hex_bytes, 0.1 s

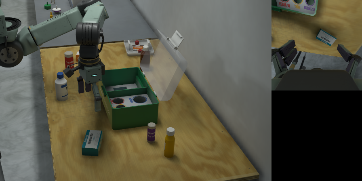R -136 731 1146, 0 100 0, 42 0 -91, 120. Base. Camera 883, 1 51 86, 100 -2 0

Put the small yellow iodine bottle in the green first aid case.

8008008008008008000018AC7AA82A
